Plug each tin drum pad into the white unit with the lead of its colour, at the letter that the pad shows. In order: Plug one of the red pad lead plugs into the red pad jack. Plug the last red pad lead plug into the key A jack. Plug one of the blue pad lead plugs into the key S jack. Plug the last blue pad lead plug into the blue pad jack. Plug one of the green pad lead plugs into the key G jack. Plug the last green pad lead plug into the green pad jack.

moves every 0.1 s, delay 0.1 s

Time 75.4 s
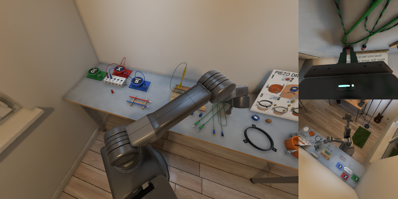C552 R650671385522571567405500531011e563575324 E470552

hold
R498496500
R498493499
R496493495
R493496489
R490498484
R488498482
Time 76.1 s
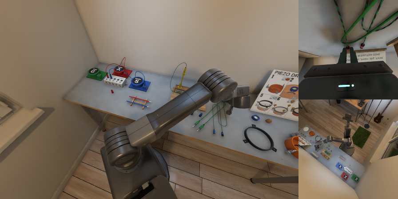C552 R648669382522570568405500531011e562570321 E470552

R488500483
R490500486
R494500492
hold
hold
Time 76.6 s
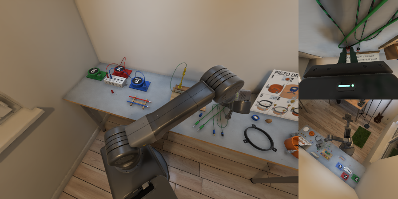C552 R644669375522570568405500531011e561566318 E470552

hold
hold
R500500496
R501502492
R500504493
R500505497
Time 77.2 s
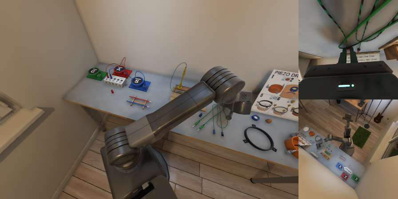C552 R644670373522570567405500531011e562567317 E470552

R500503500499500500500
R502501504
R505500511
R509500517
R514500522
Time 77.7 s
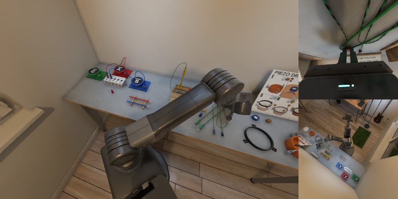C552 R646671376521571567405500531011e563570320 E470552

R518500525
R518499523
R515500520
R511500515
R507500509
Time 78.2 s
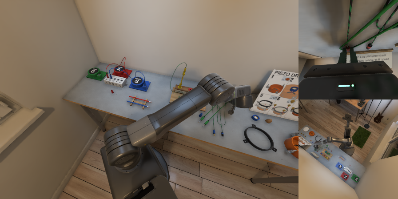C552 R655671387521571567405500531011e565582325 E470552

hold
hold
hold
R497498498500501500500
R494497495
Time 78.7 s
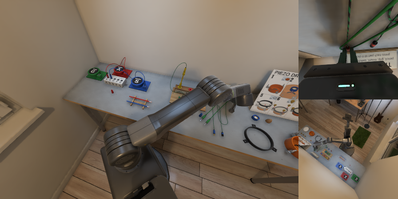C552 R656671388522571567405500531011e565582325 E470552

R491497492
R488497489
R487499488
R489500490
R493502494
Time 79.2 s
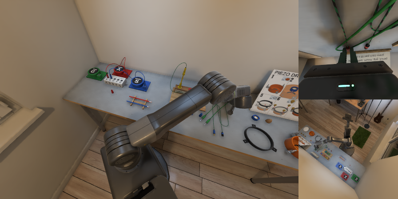C552 R651671383522571567405500532011e563575323 E470552

R496501498500500499510
R498500500501500499509
hold
hold
hold
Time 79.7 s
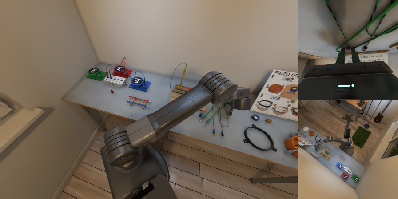C552 R651671383523570568405500532020e563574322 E470552

hold
R500490500498501501500
R503482499496504502500
R510478498492511504500
R517481497487518506500
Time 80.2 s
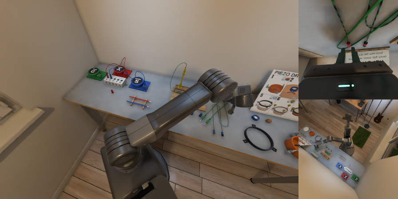C552 R653666382525575561408499539020e561571324 E470552

R520490498486520506500
R519502498488518506500
R512507498492512504500
R504505499496506502500
hold
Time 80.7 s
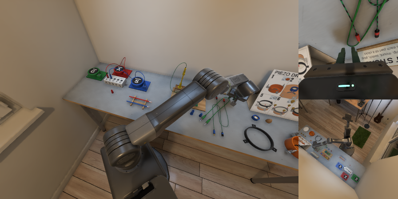C552 R661665381530587539421500561020e561578330 E470552

hold
R499500500
hold
hold
hold
R499507500
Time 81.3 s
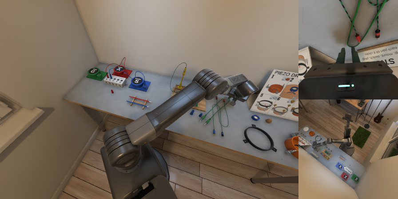C552 R661666381530587539421500561020e561578331 E470552

R499515500500501500500
R499516500
R499510501
R499504500
hold
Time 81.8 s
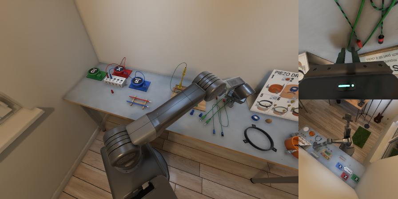C552 R661672381531587539422500562020e562582331 E470552

hold
R499499500500500500481
hold
hold
hold
hold
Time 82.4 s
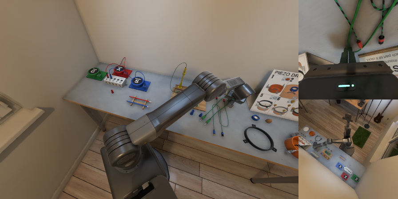C552 R661672381530587539422500562003e562582331 E470552

hold
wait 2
R499492500500500499500
R500483499
R503472494501502499500
R509469487502504499500
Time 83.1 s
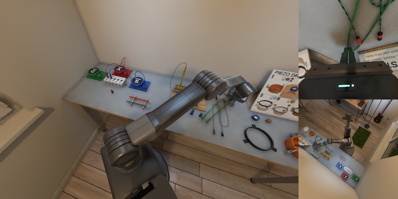C552 R662666380532586539422500563003e561578330 E470552

R519477477503505498500
R526493469503505497500
R523513473503505497500
R516525481502505497500
R507526490502504498500
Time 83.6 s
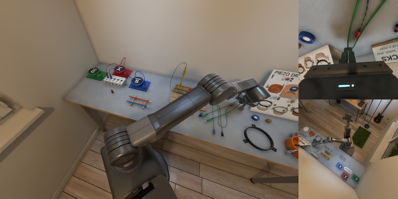C552 R672666368539583540428500570003e565581324 E470552

R502519496501503498500
R499510499
R498505501
R499501501
hold
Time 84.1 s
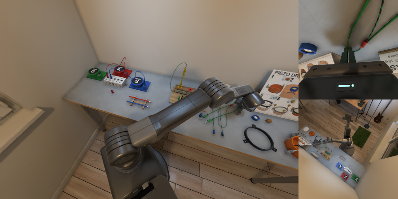C552 R673672367542582540430501572003e566584324 E470552

hold
hold
hold
R496495503501501500500
R493491507
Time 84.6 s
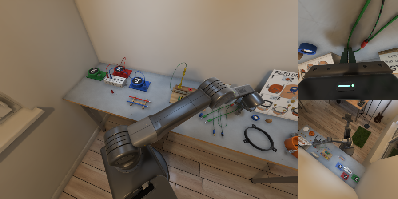C552 R673671367542582540431500572003e566583324 E470552

R490481510
R488472510500501500500
R486459507501503499500
R485451503501504499500
R488454498501504499500
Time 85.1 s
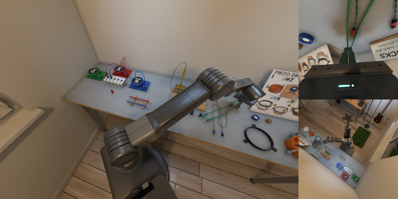C552 R667654371544581540434500575003e559568325 E470552

R491465495501503499500
R495479495501502499500
R497488497
hold
R499498500
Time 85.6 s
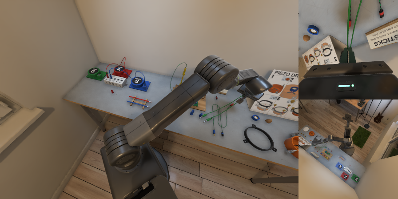C552 R665644369546580539436500577003e555560323 E470552

hold
hold
R504500491500501500500
R509503481499502500500
R516512472499502500500
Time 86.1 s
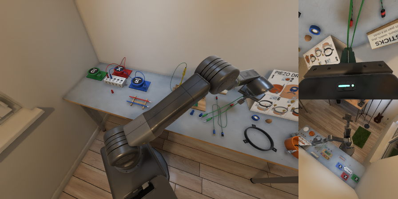C552 R667644365547580538437500578003e556560321 E470552

R520522469500502500500
R520535473500503500500
R517541482499504500500
R511540491499503500500
R507534494500502500500
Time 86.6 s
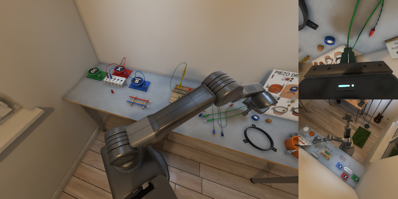C552 R676662354548581535441500581003e565575318 E470552

R503525496500502500500
R501517498
R500509500
R499504500
hold
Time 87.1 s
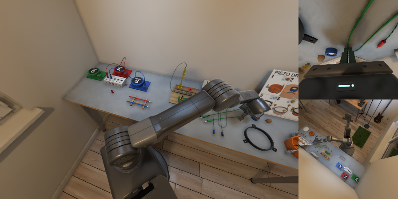C552 R678671353548581534443500582003e567581318 E470552

R499499500
hold
hold
hold
R499499500500500500517
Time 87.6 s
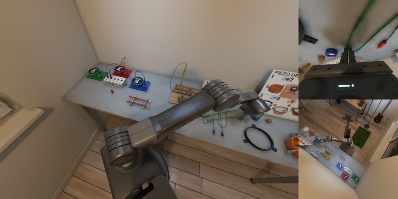C552 R678672352548581534443500582003e568581318 E470552

hold
hold
hold
hold
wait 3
R497490502500500500504
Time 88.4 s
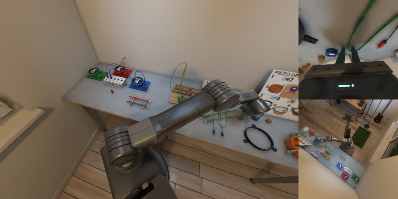C552 R678672352548581534443500582020e568581318 E470552

R494481505
R484474515501500498500
R475475525501500497500
R468482534501500497500
R467494535502500498500
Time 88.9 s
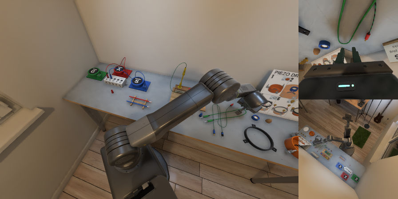C552 R669661362551579535443500582024e560568323 E470552

R473504527502500498500
R482509517
R491509508
R497506503500500499500
R499502500
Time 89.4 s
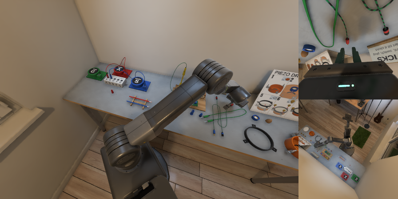C552 R661664371553577536443500582024e556566328 E470552

hold
hold
R500508500501500500500
R500516500
R500517499
R499511499
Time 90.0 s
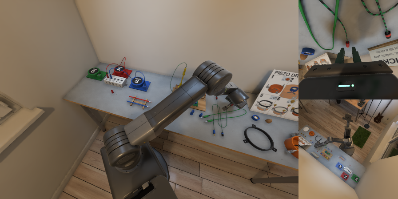C552 R661669371553576537443500582024e558569328 E470552

R499505500
hold
R499500500
R499500500500500500484
hold
R499499500
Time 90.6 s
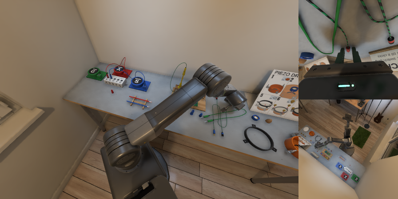C552 R661672371553576537443500582024e559570328 E470552

hold
hold
hold
R495495503500495500500
R491492507500489500500
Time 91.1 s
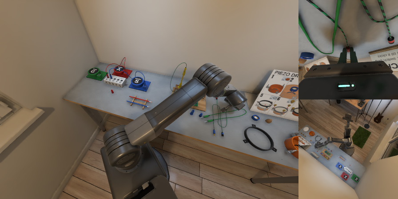C552 R661672371552577537442500582010e558570328 E470552

R487492513500482499500
R483495519500476499500
R481498522500473500500
R481500522501473500500
R484503519501476500500
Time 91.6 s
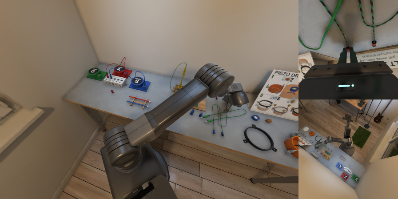C552 R654669380535576555416500554010e560570326 E470552

R488504514501481500500
R493505508501488500500
R497503503500494500500
hold
hold
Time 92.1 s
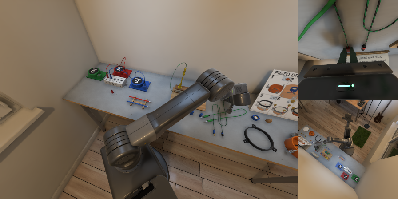C552 R650671385520576562405500531010e562575325 E470552

hold
R499500500500500500512
hold
hold
R499499500
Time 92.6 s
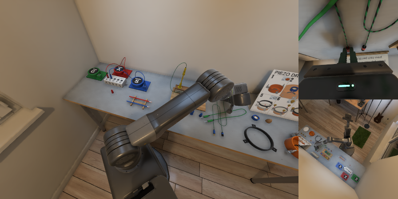C552 R650672385520576562405500531009e562575325 E470552

hold
hold
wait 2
R496489494500500500513
R493478487
R485465479500498500500
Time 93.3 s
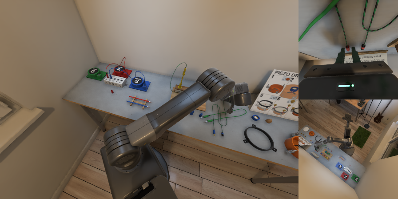C552 R648667382520576562405500531035e561570323 E470552

R476460475500493500500
R471463474498481500500
R470474476497469500500
R472483479497462500500
R473488481497461500500
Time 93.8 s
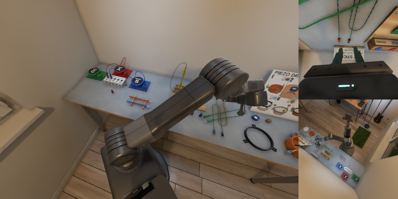C552 R635651370495578563400501492035e558558315 E470552

R473491481497461500500
R473494481497460500500
R473496482497460499500
R474499483497461498500
R474500483497461498500
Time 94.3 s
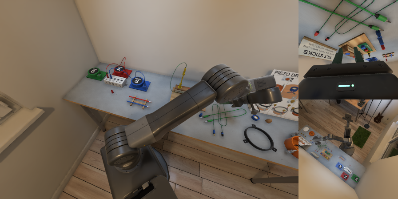C552 R622648360459581541430501428035e561564317 E470552

R473502483498461498500
R472504483498461498500
R472507482498461497500
R471511481499461497500
R472516481500463497500
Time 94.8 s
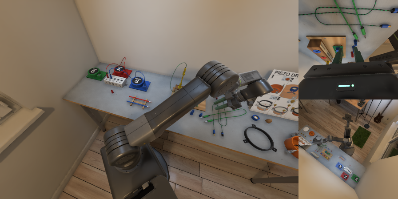C552 R607651350446584503495501400035e557563324 E470552

R476521484500471498500
R482524489499481499500
R490519494499491499500
R496511498
hold
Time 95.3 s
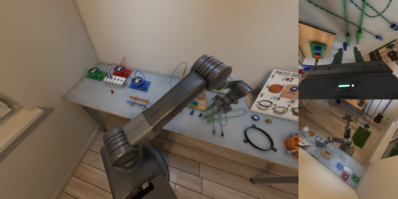C552 R600661345450586487525500403035e554562328 E470552

R499501500500500500500
R499499500
hold
R499501500
R499509499
R500517499
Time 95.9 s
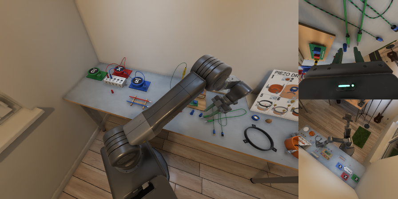C552 R600663345450586487526500403035e554563328 E470552

R500520499
R499518500
R498513500
R499508500
R499504500
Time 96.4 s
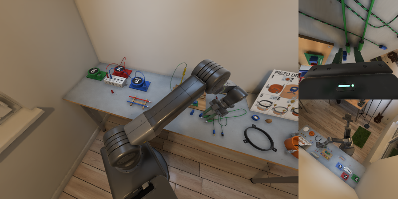C552 R600672345450586487525500403035e557568329 E470552

hold
R499500500500500500466
hold
hold
hold
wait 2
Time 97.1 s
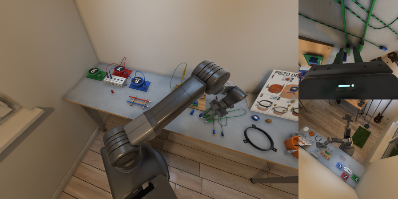C552 R600672344450585487525500403013e557568330 E470552

hold
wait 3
R498486498500500499500
R498469496
R498450493501500497500
R496440490501500495500
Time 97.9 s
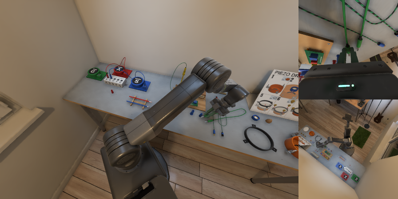C552 R600663343451586487525500403013e553559327 E470552

R494435489501500494500
R493435490502500494500
R492435490502500494500
R490435490501500493500
R489436490501500493500
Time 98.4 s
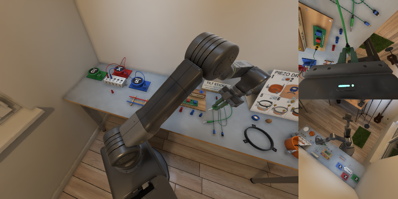C552 R597629338461592490525500403013e536535317 E470552

R487436492502500493500
R486436493502500492500
R484437494502500492500
R482437495502500492500
R480438496502500492500
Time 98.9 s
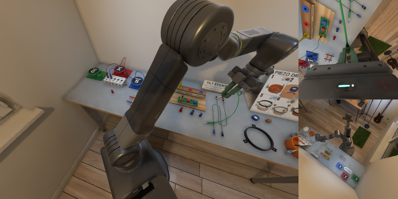C552 R590595334475597494525500403013e516519307 E470552

R477438499502500491500
R476439501502500491500
R473440503502500491500
R471442506503500491500
R467445510503499491500
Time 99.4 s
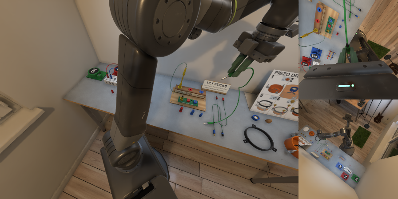C552 R578562334492600497525500403013e495510298 E470552

R464447514502500491500
R460452519502500490500
R456457523503500490500
R453464527503500491500
R451472531503500491500
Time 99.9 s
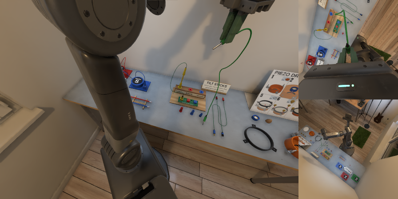C552 R557536344511599502525499403013e479507290 E470552

R450482536503498490500
R449490538504497490500
R449499540504496491500
R449507541504495491500
R450515541503494490500
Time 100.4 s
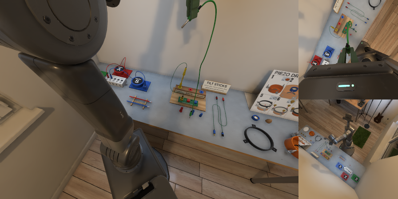C552 R531530364528596508530500404013e473506283 E470552

R452521540504494490500
R454526539504494491500
R455530538504494491500
R456534538504493491500
R458538536504493491500
